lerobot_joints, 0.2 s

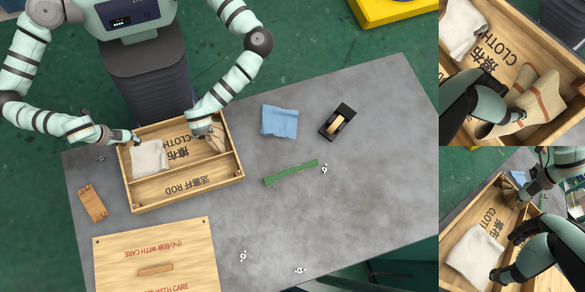R joints 51 53 -41 108 113 -89 1, 433 -140 1043, -1 -9 -100, 17 98 -9, 50, tips 13 8 105, 17 71 105, 4 70 105. L joints 81 42 -90 92 109 -85 2, 446 145 944, 0 63 -78, 0 78 63, 0, tips 13 -29 105, 18 -41 105, 4 -42 106. Torso joints 339. Base. Camera 859 41 2091, -29 10 -95, 30 95 1
{"right_j1.pos": 51.3, "right_j2.pos": 53.4, "right_j3.pos": -41.1, "right_j4.pos": 108.1, "right_j5.pos": 112.8, "right_j6.pos": -88.7, "right_j7.pos": 0.8, "right_grip.pos": 62, "right_thumb_x.pos": 12.8, "right_thumb_y.pos": 7.7, "right_thumb_z.pos": 104.7, "right_index_x.pos": 17.4, "right_index_y.pos": 70.6, "right_index_z.pos": 105.5, "right_middle_x.pos": 3.9, "right_middle_y.pos": 70.5, "right_middle_z.pos": 105.1, "left_j1.pos": 80.6, "left_j2.pos": 41.7, "left_j3.pos": -90.1, "left_j4.pos": 91.6, "left_j5.pos": 109.4, "left_j6.pos": -84.7, "left_j7.pos": 1.8, "left_grip.pos": 0, "left_thumb_x.pos": 12.8, "left_thumb_y.pos": -28.9, "left_thumb_z.pos": 105.4, "left_index_x.pos": 17.7, "left_index_y.pos": -41.4, "left_index_z.pos": 105.2, "left_middle_x.pos": 3.7, "left_middle_y.pos": -41.9, "left_middle_z.pos": 105.9, "t1.pos": 338.8, "forward.pos": 0.0, "left.pos": 0.0, "turn_left.pos": 0.0}

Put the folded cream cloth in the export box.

{"right_j1.pos": 51.2, "right_j2.pos": 53.4, "right_j3.pos": -41.1, "right_j4.pos": 108.1, "right_j5.pos": 112.8, "right_j6.pos": -88.7, "right_j7.pos": 0.8, "right_grip.pos": 63, "right_thumb_x.pos": 13.0, "right_thumb_y.pos": 7.1, "right_thumb_z.pos": 104.3, "right_index_x.pos": 17.4, "right_index_y.pos": 70.5, "right_index_z.pos": 105.5, "right_middle_x.pos": 3.5, "right_middle_y.pos": 70.8, "right_middle_z.pos": 104.9, "left_j1.pos": 81.0, "left_j2.pos": 39.3, "left_j3.pos": -90.3, "left_j4.pos": 90.4, "left_j5.pos": 109.4, "left_j6.pos": -84.8, "left_j7.pos": 3.0, "left_grip.pos": 0, "left_thumb_x.pos": 14.6, "left_thumb_y.pos": -52.1, "left_thumb_z.pos": 96.4, "left_index_x.pos": 15.9, "left_index_y.pos": -26.8, "left_index_z.pos": 98.7, "left_middle_x.pos": 4.1, "left_middle_y.pos": -33.8, "left_middle_z.pos": 101.4, "t1.pos": 338.8, "forward.pos": 0.0, "left.pos": -0.1, "turn_left.pos": 0.0}
